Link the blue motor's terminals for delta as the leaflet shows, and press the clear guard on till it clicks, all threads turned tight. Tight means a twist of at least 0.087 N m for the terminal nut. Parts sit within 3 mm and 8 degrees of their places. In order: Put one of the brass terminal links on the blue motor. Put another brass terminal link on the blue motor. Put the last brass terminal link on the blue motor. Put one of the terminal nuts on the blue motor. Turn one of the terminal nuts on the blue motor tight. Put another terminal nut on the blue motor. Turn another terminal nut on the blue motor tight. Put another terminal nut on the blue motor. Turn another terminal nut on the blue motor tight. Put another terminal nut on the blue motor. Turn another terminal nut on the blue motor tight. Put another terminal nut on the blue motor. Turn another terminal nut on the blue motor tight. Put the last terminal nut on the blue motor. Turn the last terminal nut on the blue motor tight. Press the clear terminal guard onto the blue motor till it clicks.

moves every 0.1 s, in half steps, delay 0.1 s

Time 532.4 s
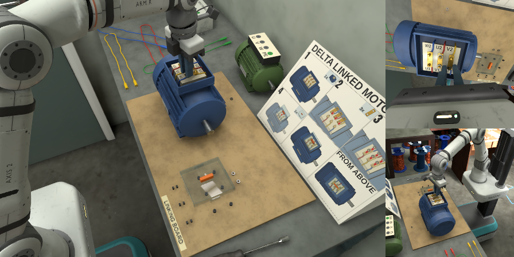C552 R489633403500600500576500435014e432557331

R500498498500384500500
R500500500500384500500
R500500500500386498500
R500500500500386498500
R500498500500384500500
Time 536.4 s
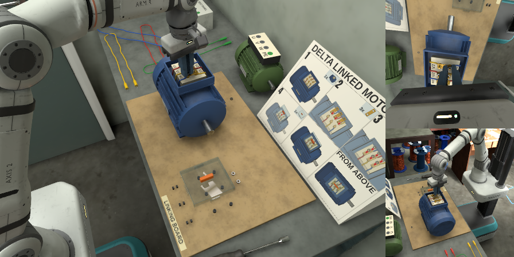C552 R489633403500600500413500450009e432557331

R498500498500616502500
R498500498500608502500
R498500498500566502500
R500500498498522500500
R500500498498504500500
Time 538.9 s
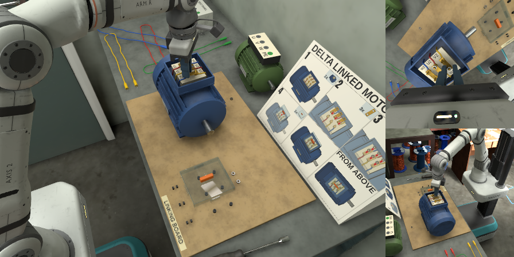C552 R489633403500600500488500401014e432557331

R500500500500384500500
R500500500500386498500
R500500498500386498500
R500500500500384500500
R500500500500384500500
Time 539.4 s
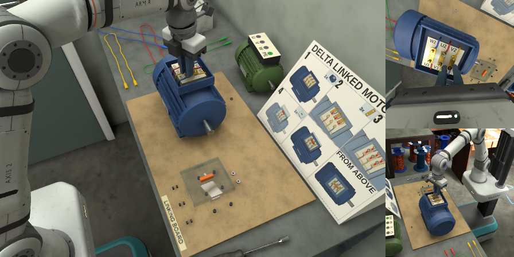C552 R489633403500600500588500453014e432557331

R500500500500386498500
R500498498500386498500
R500498500500386498500
R500500500500386498500
R500500500500384498500
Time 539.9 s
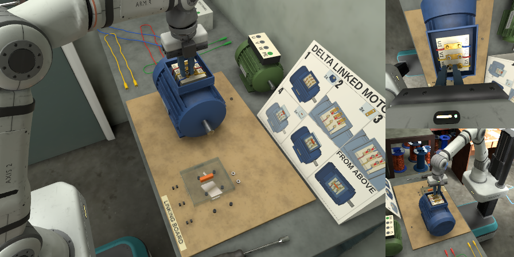C552 R489633403500600500588500547014e432556331

R500498500500384500500
R500498500500386500500
R500500500500394498500
R500500500500434498500
R498500500500476500500
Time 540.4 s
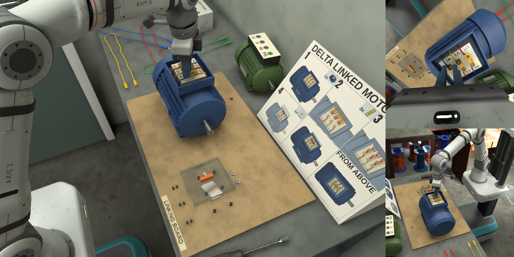C552 R489632403500600500495500600014e432557331

hold
hold
R500498500500502500486
hold
R500500498500500500500
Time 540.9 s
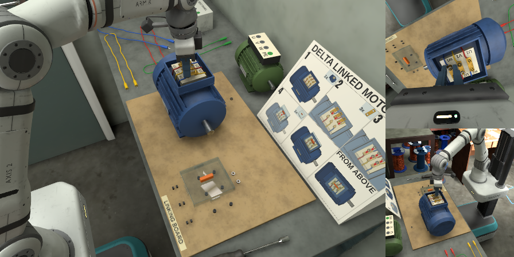C552 R489632403500600500491500600014e432557331

R500500498
R500500498500508500500
R500500498500548500500
R500500498500592500500
R500500498500612502500
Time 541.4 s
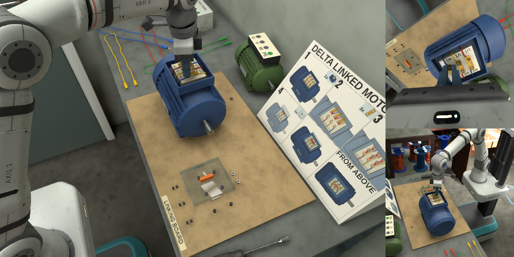C552 R489632403500600500506500600009e432556331

R500500496500616502500
R500500496498616502500
R500500496498616502500
R500500496498616502500
R500500496500616502500
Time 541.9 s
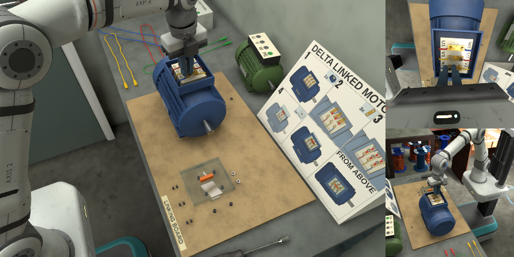C552 R489632403500600500595500532009e432557331

R500500496500616502500
R500500496498616502500
R498500496498616502500
R498500496498616502500
R498500496500616502500
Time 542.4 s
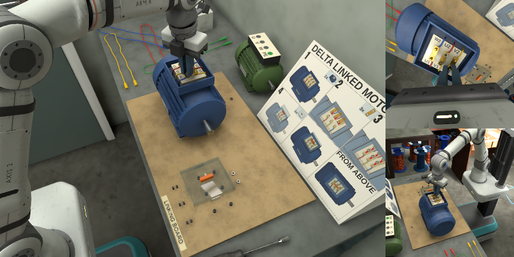C552 R489632403500600500580500440009e432556331

R498500496500616502500
R498500496500618502500
R498500496500618502500
R498500498500616502500
R498500498500616502500
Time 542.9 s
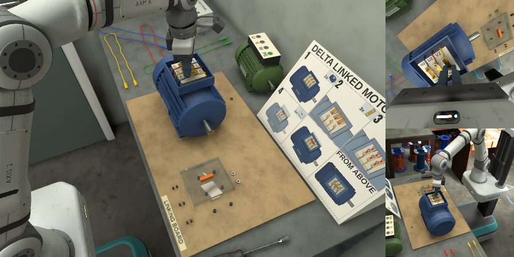C552 R489633403501600500472500404009e432557331

R498502498500616502500
R498502498500616502500
R498502498500616502500
R498502498500616502500
R498502498500614502500
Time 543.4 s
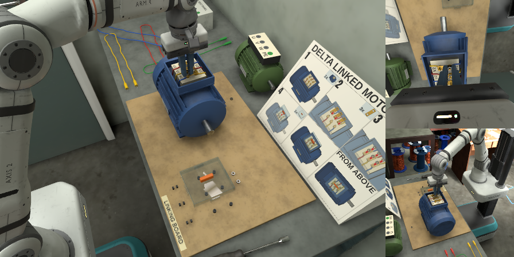C552 R489633403500600500402500481009e432556331

R498502498500606502500
R498502498500568502500
hold
R500500498498504500500
hold
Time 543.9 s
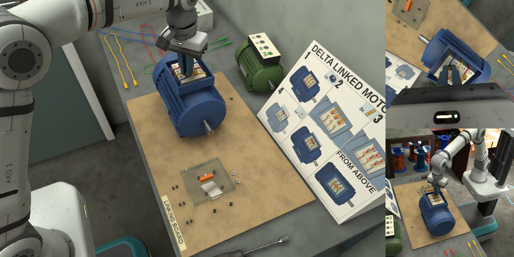C552 R489633403500600501409500542009e432556331

hold
R500500498500500500510
R500500498500500500505
hold
hold
R500500500500492500500
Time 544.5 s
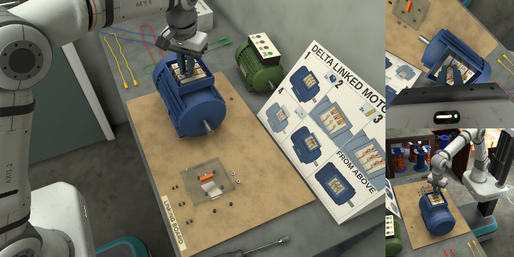C552 R489633403500600500409500542014e432557331

R500500500500450500500
R500500500500408500500
R500500500500390498500
R500500500500386498500
R498498500500384500500
